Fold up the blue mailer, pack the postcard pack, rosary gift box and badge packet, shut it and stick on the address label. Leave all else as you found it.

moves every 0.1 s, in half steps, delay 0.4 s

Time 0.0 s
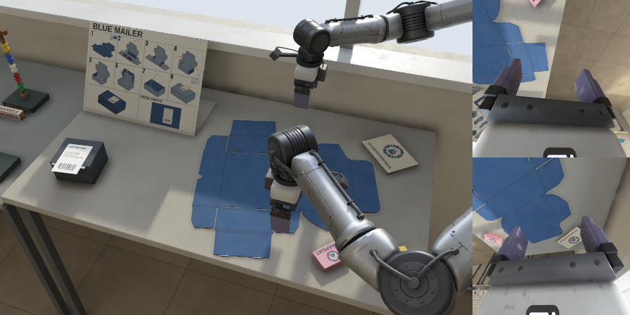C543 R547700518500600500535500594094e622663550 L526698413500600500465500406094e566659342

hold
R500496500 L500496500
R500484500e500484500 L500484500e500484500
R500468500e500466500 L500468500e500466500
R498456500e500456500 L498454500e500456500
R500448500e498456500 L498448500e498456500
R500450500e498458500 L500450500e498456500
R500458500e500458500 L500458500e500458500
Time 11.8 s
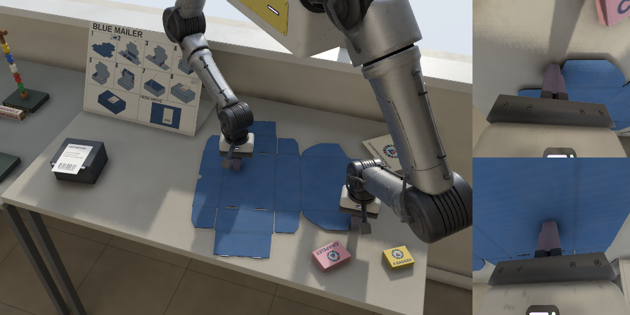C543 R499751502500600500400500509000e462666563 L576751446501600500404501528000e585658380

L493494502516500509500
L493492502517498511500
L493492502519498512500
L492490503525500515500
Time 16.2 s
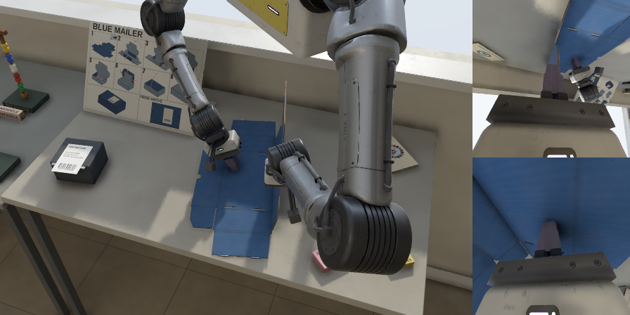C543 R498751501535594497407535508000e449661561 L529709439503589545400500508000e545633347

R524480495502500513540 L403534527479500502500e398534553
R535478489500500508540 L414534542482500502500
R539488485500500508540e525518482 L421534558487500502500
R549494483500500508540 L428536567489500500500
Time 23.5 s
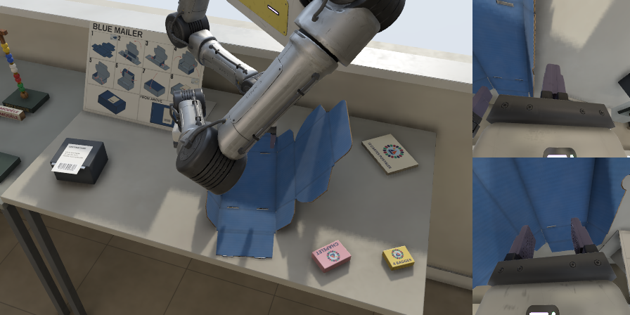C543 R514723496500600500401500511064e464668560 L471722479500600500400500510000e488651404

B501499522
B501498530
B502498537
B502498543
B502497549
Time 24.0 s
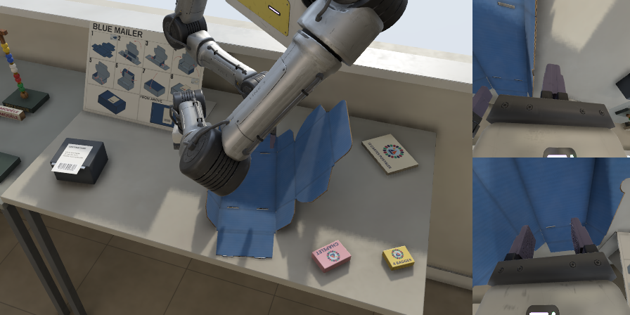C543 R513723495500600500400500507064e461668557 L471722477500600500400500506000e491651402

B502496556
B502496561
B503496565
B503495570
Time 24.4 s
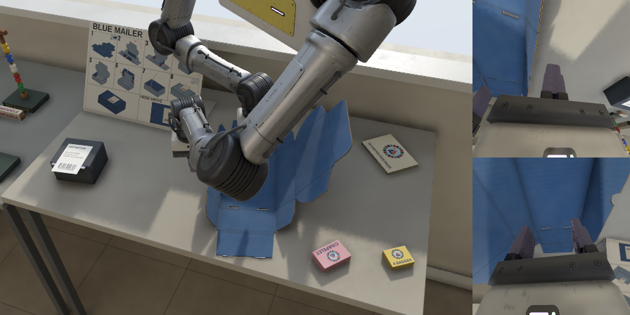C543 R511723493500600500400500494064e451668548 L471722470500600500400500493000e501651398

B502494574
B502494577
B502494579
B501494581
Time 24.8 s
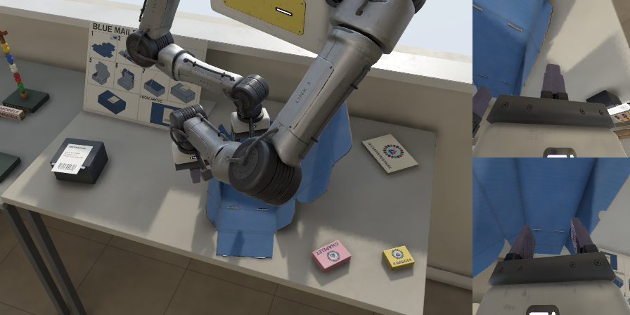C543 R507723490500600500403500474064e437668532 L472722459500600500404500473000e516651395

B501493582
B501493582
B500493581
B500493580
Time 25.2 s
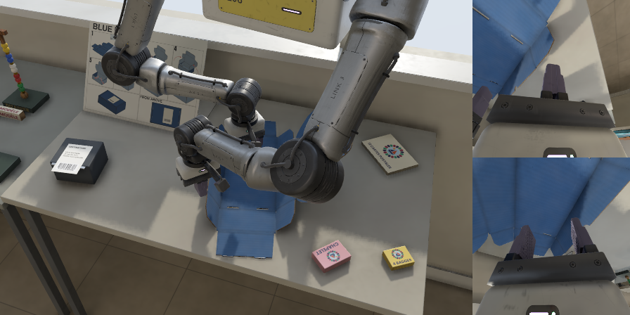C543 R503723486500600500413500451064e426668510 L477722448500600500413500450000e536651396

B500494578
B499494577
B499494573
B499495568
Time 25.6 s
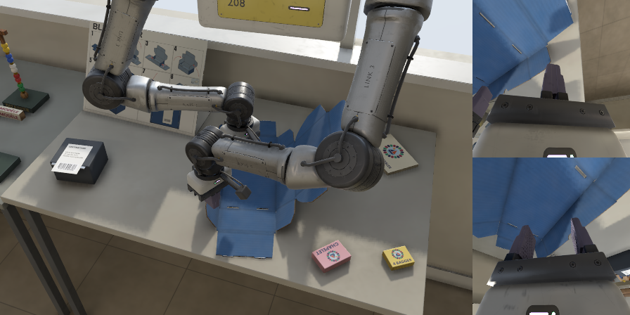C543 R501723482500600500428500431064e420668485 L485722438500600500428500430000e555651403

B498495564
B498496560
B498496554
B498497548
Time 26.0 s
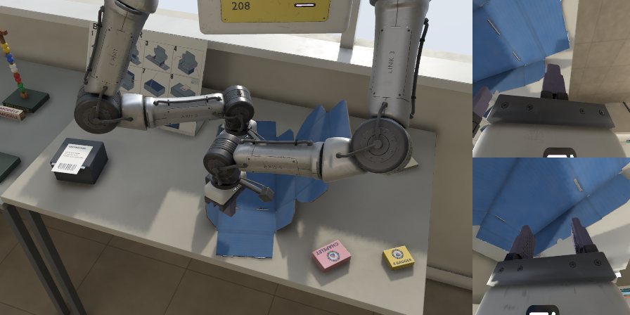C543 R500723478500600500445500416064e420668463 L495722432500600500446500416000e570651413

B499497542
B499498534
B499499527
B499499520
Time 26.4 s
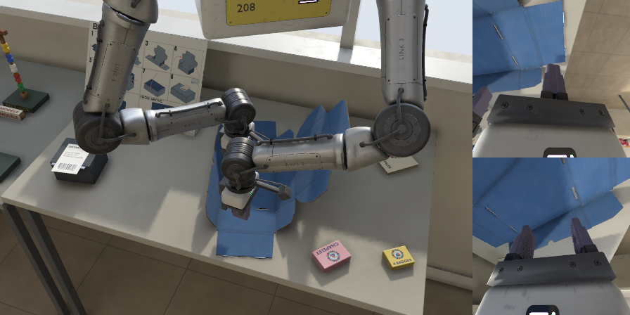C543 R500723476500600500460500408064e424668448 L503722430500600500461500408000e580651424

B499499513
hold
hold
hold
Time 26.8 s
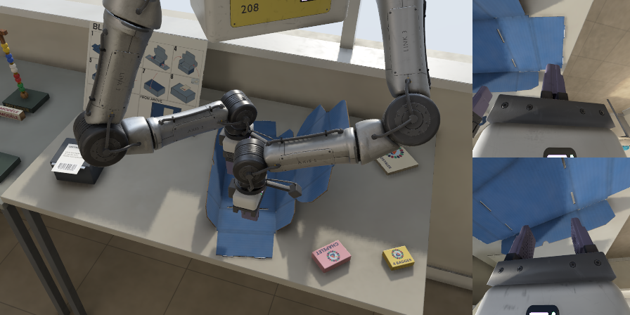C543 R501723475500600500468500405064e427668440 L507722429500600500469500405000e585651430

hold
hold
hold
hold
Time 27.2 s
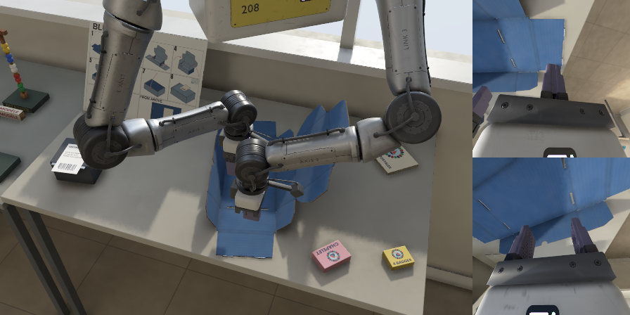C543 R500723475500600500469500405064e427668439 L507722429500600500470500405000e585651431

R499500497503500499500e493498507
R500498493504498500500e484498518
R496498491505496499500e477496526
R494500487507496497500e469492532
R487500478508496498500e463490538
R482500472508494498500e459486543
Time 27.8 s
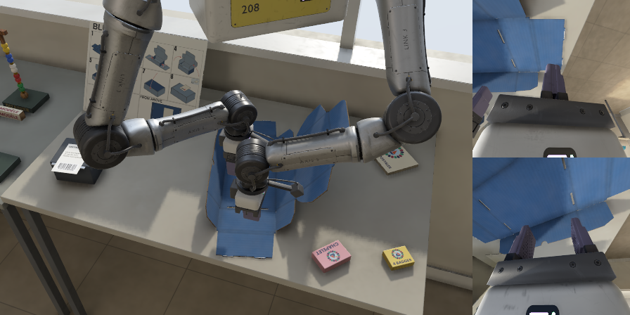C543 R500723474500600501469501405064e426668441 L507722429500600500470500405000e585651431

R471502466505492499500e456480546
R463504461504492498500e453476546
R456504457502490497500e451474545
R449502457501488498500e453470542
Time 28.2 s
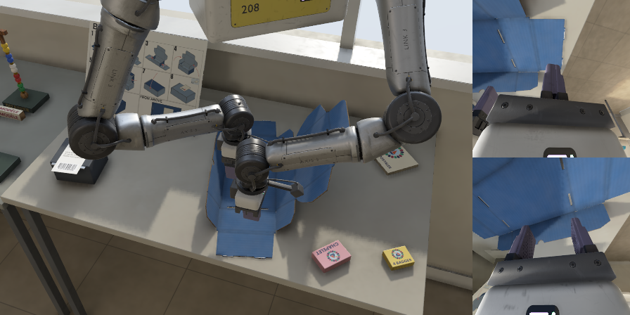C543 R498723470502600507473507404064e418666449 L507722429500600500470500405000e585651431

R444502457497488501500e457468539
R443502458497490501500e460468534
R447500463497490501500e466472529
R453496469495490501500e472474523
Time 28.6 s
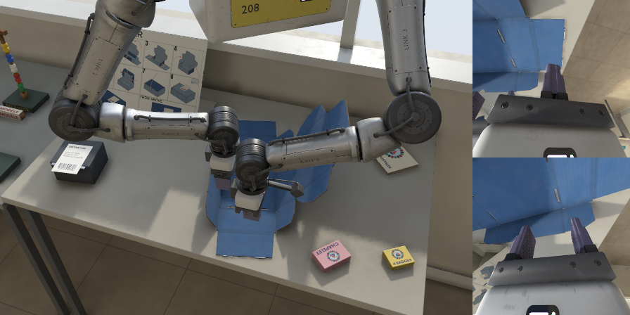C543 R490724461503599510480511403064e407660459 L507722429500600500470500405000e585651431

R464496475496492502500e479480515
R474498484497494501500e487486511
R488500493e494494506
hold
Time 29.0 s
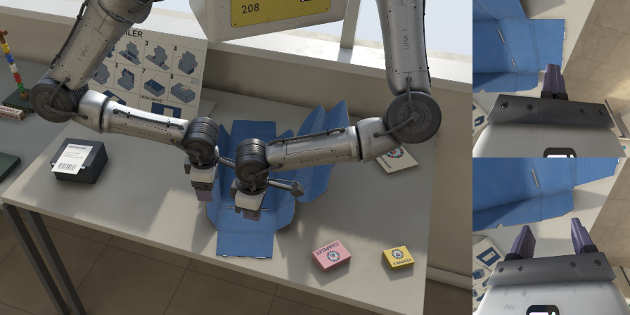C543 R478724453501600509488509401064e400653465 L507722429500600500470500405000e585651431

hold
L489500533500476500540
L478502566500450500540
L475502583500442500540
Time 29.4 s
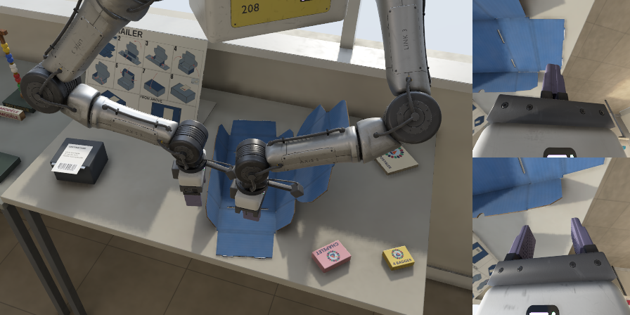C543 R473723450501600507492507401064e398651466 L507722429500600500470500405000e585651431

L476502581500442500540
R501500498 L476502577500442500540
L475502579500442500540
L474502580500442500540
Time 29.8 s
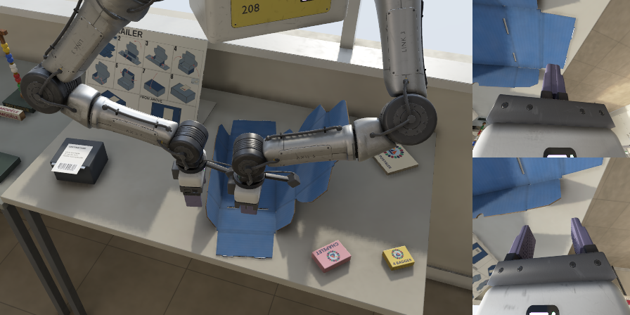C543 R473723450501600507492507401064e398651466 L504722438500600500494500400000e584658439

L475502579500442500535e478536571
L476500577500442500500e477532573
L475500579500442500500e476532581
L474502580500442500500e476528586
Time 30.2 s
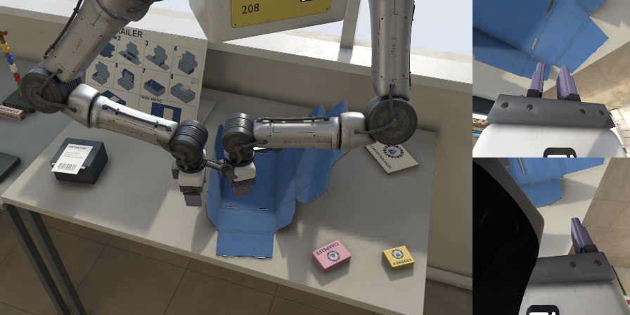C543 R473723450501600507492507401064e398651466 L499723456499600500537500407033e580668454

L475502579500442500500e476522586
L476502577500442500500e475518588
L475502579500442500500e474512589
L475500579500442500500e474508589
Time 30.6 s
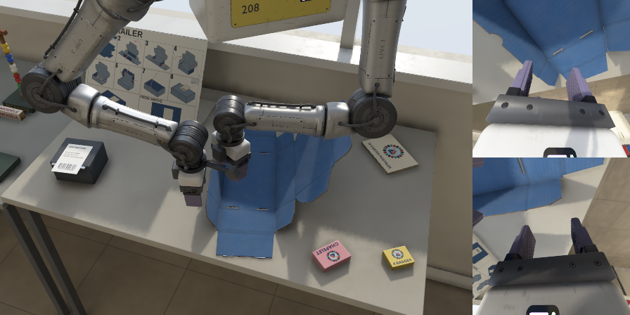C543 R473723450501600507492507401064e398651466 L494723473500600500574500433064e575675472

L477500573500446500500e478502582
L486500546500466500500
hold
hold
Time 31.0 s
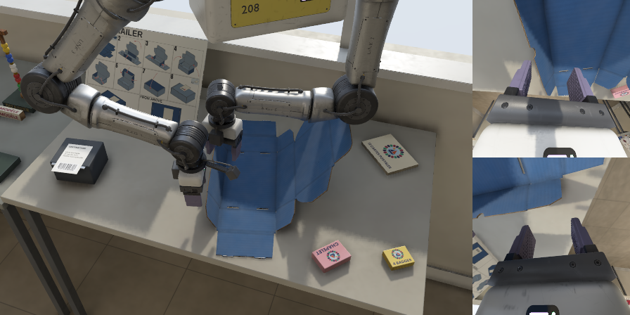C543 R473723450501600507492507401064e398651466 L488723490500600500596500471064e569678491

hold
L499500502
hold
hold
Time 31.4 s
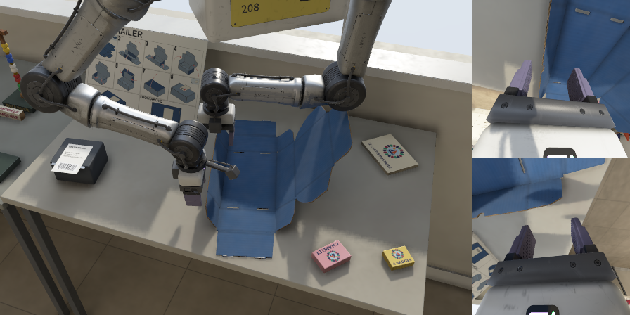C543 R473723450501600507492507401064e398651466 L486723498500600500600500492064e567678498

R500520500500500500460 L499524502
R500540500500500500460 L499550502500500500460
R502546501500500500460 L502564501500500500460
R503544499 L504568500500500500460e496500495
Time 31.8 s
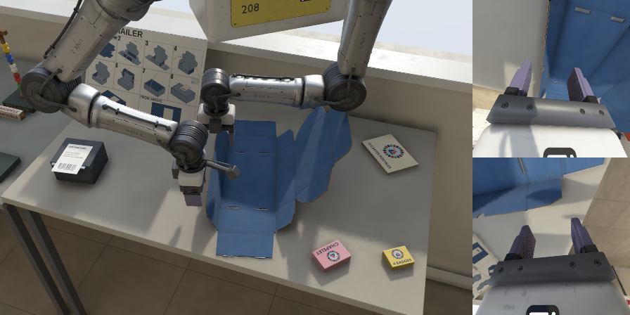C543 R473723450501600507492507401064e398651466 L486723498500600500600500492064e567678498

R500544500 L509562501500500500460
R500544500500500500460 L513548498500500500460
R500546500502500501460 L517528499502500501460
R500542500500500500461 L520512498500500500467
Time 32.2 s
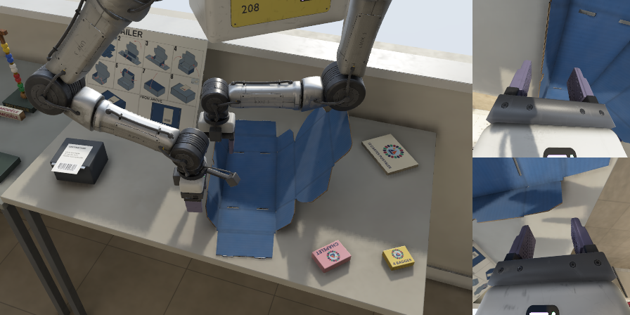C543 R473732450501600507492507401062e401654467 L486735499500600500600500492055e567678498

R503524499
L503500499500500500500
R497500501
hold
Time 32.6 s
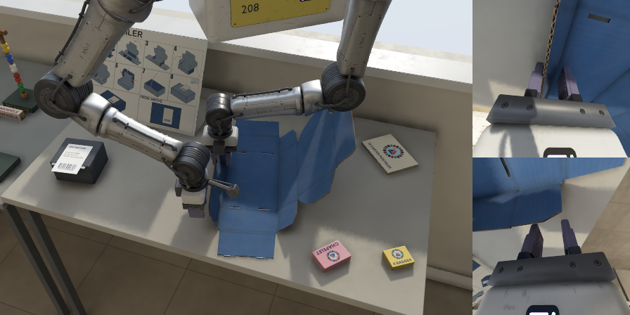C543 R473742450500600507492507401026e405657467 L489743498500600500600500492020e568678498

hold
hold
R480500521500514500500 L505504510502514501500
R463500541500528500500 L513504522502528501500
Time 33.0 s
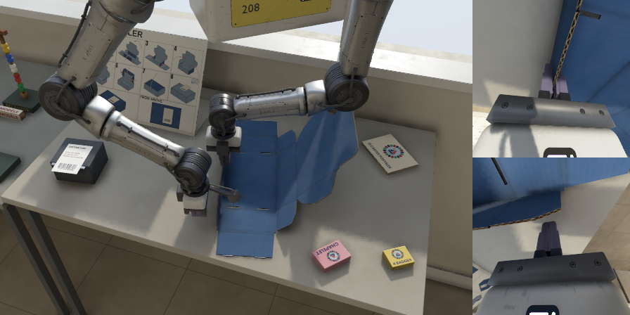C543 R473744450501600507492507401000e405657467 L490743498501600500600499492003e569678498

R458500554502534501500 L514504530500536500500
R464500555500534500500 L517504527500536500500e512500484
R468500556500534500500 L519504523500536500500e514500481
R472500558500534500500 L521502522500536500500
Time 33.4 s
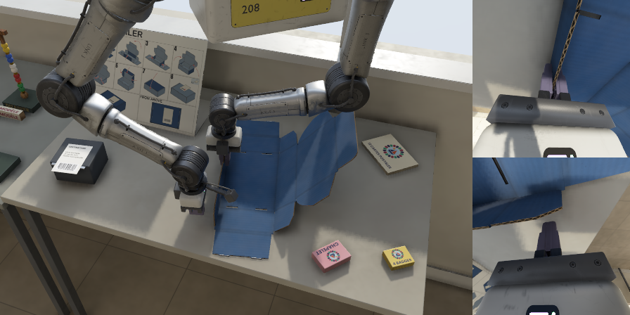C543 R469744454501600507481507402000e402655472 L491743500500600500598500482003e570678498

R475500560500534500500 L521502522500536500500
R477500561500534500500 L522502521500536500500
R481500561500534500500 L520502517500536500500
R485500563500534500500 L521500515500534500500
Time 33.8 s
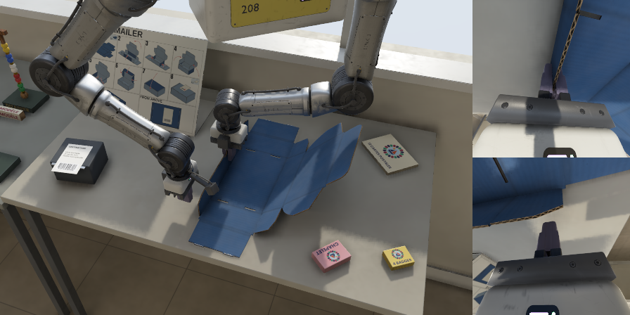C543 R462744466503600507456507410000e398648483 L494743505500600500590500457003e573678495

R490500566500534500500 L523500516503534499500e515498476
R493500566500534500500 L524500515503534499500
R496500563500534500500 L523500512503534499500
R500500566499532502500 L524500510503534499500e519500493
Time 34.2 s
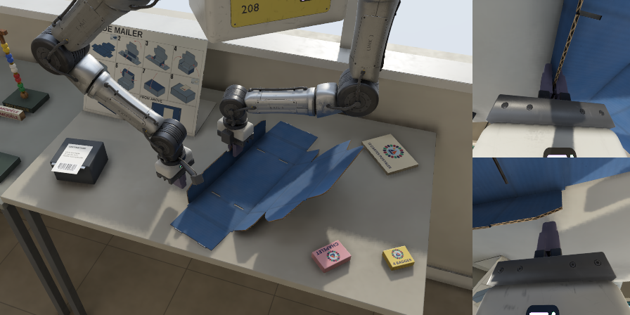C543 R457744480505600506434508425000e398642497 L499743509500600499576499435003e576678492

R506500567499534502500 L524502510501534498500e523500505
R509500562500532500500 L524502510501530498500e522498511
R506500536500518500500 L514500504501520498500e515498507
R501500510500506500500 L504500500
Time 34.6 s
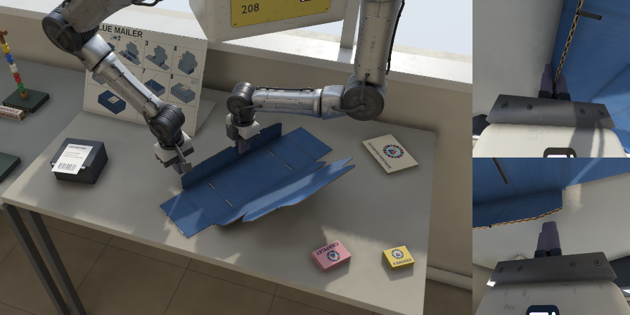C543 R456744495506600504417507444000e404636512 L504743512500600500556500417003e580678488

hold
hold
hold
hold
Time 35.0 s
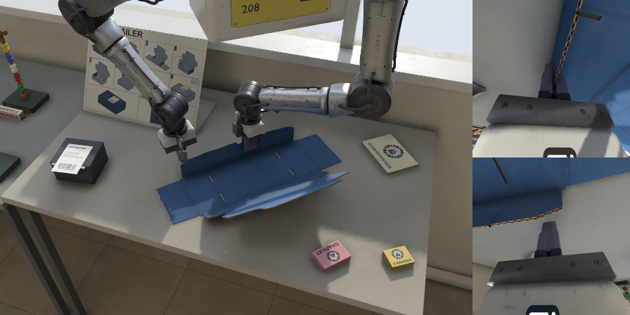C543 R458744503506600503410507458000e409633520 L508744513500600500542500409003e583677490

R520504460
R541508425
R565510420
R578510445
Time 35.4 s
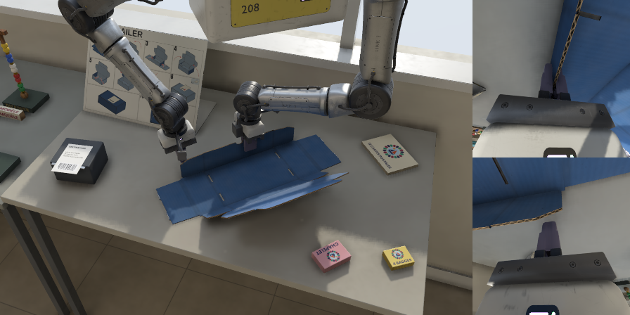C543 R457744503506600503410507458000e409633520 L508743513500600500542499409003e583677490

R585510479
R580508511
R559506538
R532506540
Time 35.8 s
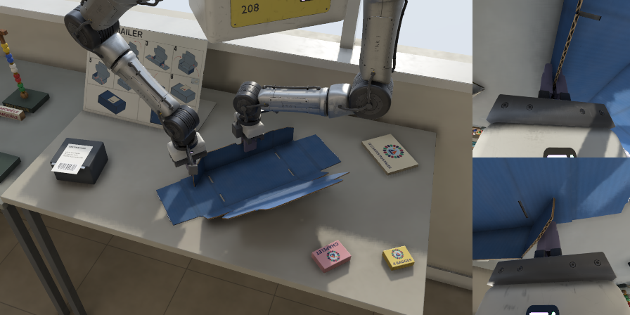C543 R470746489506600503410507458000e415644515 L508744513501600500543499410003e583677490

R489498498502500497500
R458488446502500492500
R442486415506500487500
R444488414509500482500
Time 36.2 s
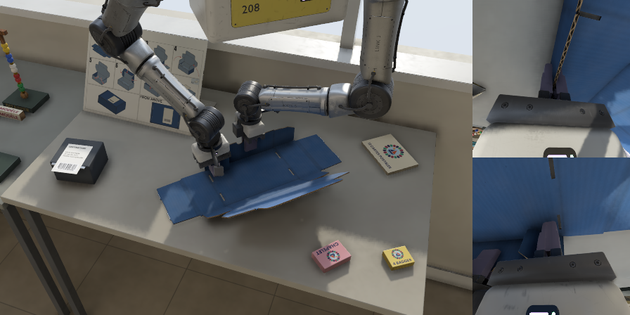C543 R483747494506600503410507458000e426647520 L508743513501600500542500409003e583677490

R452490414512500477500
R457492413511500474500
R476494405512500472500
R500496404515500472500
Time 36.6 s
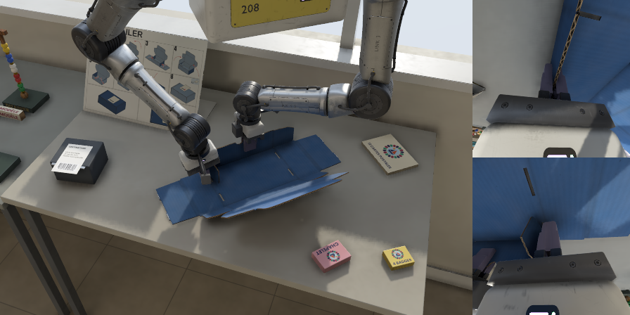C543 R473745479516598507411517458000e411647507 L507743513501600500543499410003e583677490

R526498403515500472500
R542500408513500471500
R548502410513502471500
R550502418514502473500
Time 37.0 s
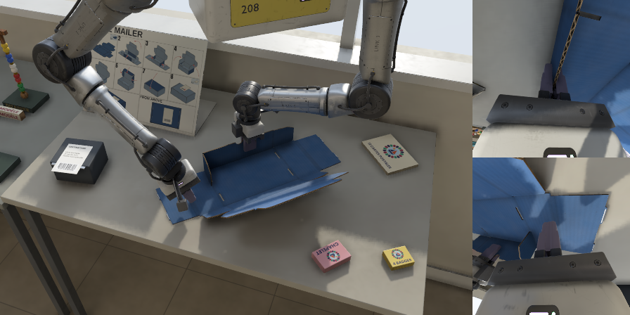C543 R468743459535592517417539461000e398648482 L507743513501600500543499410003e583677490

R556504459512500477500
R555506506507500481500
R524506545497500489500
R489506564486500496500
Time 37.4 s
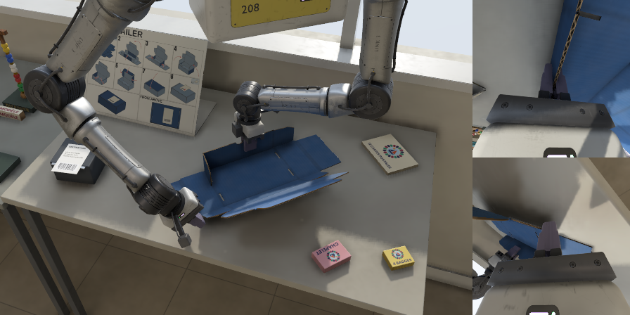C543 R477744439554580525427559466000e401654463 L507743513501600500543499410003e583677490

R471506571481500500500
R473504570481500500500
R485502566484502507500
R501498552485504512500
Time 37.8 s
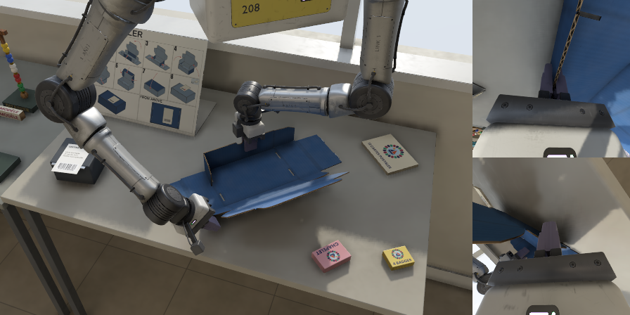C543 R483745445561576524433565464000e403656467 L508743513500600500542500409003e583677490

R510482525484504514500 L503500499500498500500
R510478522485504517500
R523478531482504522500
R537484539481506528540
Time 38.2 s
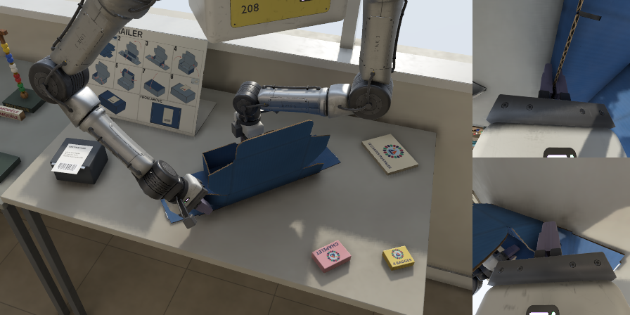C543 R480744457558580513430558458000e400651479 L507744514500600500542500409003e583678490

R531510552488508535540
R518536558496508537540
R514538534496506537540 L498500499
R518530504492504535540
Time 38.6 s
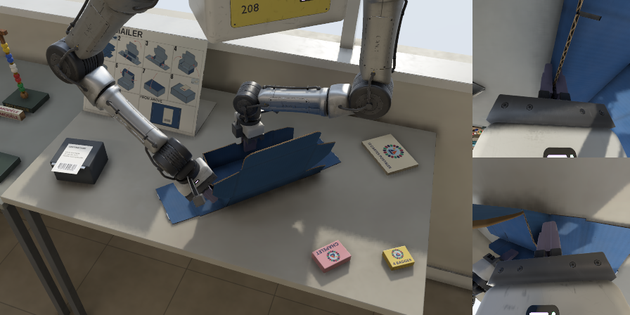C543 R485740463544590500421539453000e409651500 L507744513500600500543500410003e583677490

R518520483489504533540
R514514478491504527540
R504510482494502517540
R498504492497500505540
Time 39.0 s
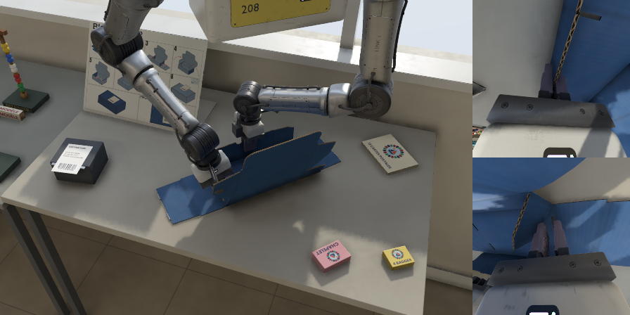C543 R488747470518598494411514456022e430653516 L507744513500600500543500410003e583677490

R495480516500500500540
R494460541502500501536
R496466549513500506500
R498482541522500511500
